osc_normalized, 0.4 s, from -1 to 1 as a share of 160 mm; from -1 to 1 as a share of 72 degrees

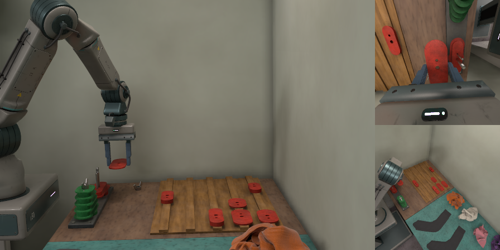R 370 202 122, 0 0 -100, -100 0 0, 51. Base. Camera 605 -1321 478, -1 99 -16, 100 0 -3

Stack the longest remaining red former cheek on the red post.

[-0.084, 0.071, 0.009, 0.000, 0.000, 0.000, 0.24, 0.000, 0.000, 0.000]
